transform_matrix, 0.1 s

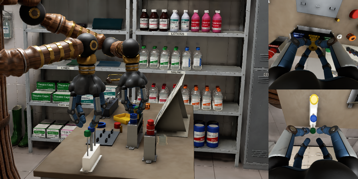R 516 -319 191, 0 0 -100, 74 -68 0, 40, tips 0 -30 179, 30 0 178, 0 30 178, -30 0 179. L 645 35 148, 10 -3 -99, -79 61 -10, 26, tips 0 22 178, 23 0 178, 0 -24 178, -23 0 178. Base. Camera 872 -1638 601, -14 97 -21, 99 14 1
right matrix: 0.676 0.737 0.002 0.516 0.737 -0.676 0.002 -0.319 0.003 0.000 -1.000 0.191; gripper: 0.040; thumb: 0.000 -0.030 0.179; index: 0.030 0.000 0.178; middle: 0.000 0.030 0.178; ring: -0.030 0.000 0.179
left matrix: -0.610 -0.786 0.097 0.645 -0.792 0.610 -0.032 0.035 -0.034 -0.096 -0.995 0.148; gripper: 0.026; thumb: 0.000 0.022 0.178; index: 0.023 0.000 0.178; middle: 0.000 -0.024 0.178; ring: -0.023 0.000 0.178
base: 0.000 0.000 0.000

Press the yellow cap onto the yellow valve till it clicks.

right matrix: 0.676 0.737 0.003 0.516 0.737 -0.676 0.001 -0.319 0.003 0.001 -1.000 0.191; index: 0.030 0.000 0.179
left matrix: -0.610 -0.786 0.098 0.644 -0.792 0.610 -0.032 0.036 -0.035 -0.097 -0.995 0.142; gripper: 0.010; thumb: 0.000 0.010 0.172; index: 0.010 0.000 0.171; middle: -0.001 -0.007 0.170; ring: -0.007 0.000 0.170
